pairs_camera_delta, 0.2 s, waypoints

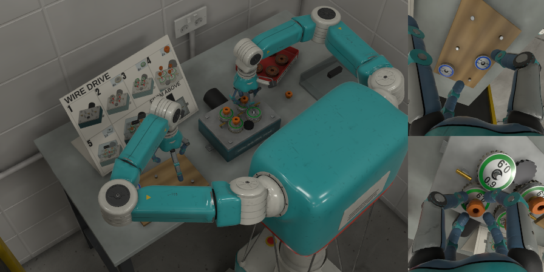R 136 -124 1750, 1 60 80, -92 32 -23, 36, tips 0 -24 123, 24 0 123, 0 25 123, -24 0 123. L -103 59 1581, 1 59 81, 93 -30 21, 60, tips 0 36 123, 90 0 114, 0 -37 123, -96 0 109. Base. Camera 1453, -1 -60 -80

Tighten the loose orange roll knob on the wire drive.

R: position x=-1 y=+0 z=+0 rotation rx=+0.0 ry=+0.1 rz=+0.1 grip=-6 thumb thumb_x=+0 thumb_y=+4 thumb_z=+0 index index_x=-3 index_y=+0 index_z=+0 middle middle_x=+0 middle_y=-5 middle_z=+0 ring ring_x=+3 ring_y=+0 ring_z=+0 | L: position x=+0 y=+0 z=+0 thumb thumb_x=+0 thumb_y=+0 thumb_z=-1 index index_x=+4 index_y=+0 index_z=-4 middle middle_x=+0 middle_y=+0 middle_z=+0 ring ring_x=+0 ring_y=+0 ring_z=+0
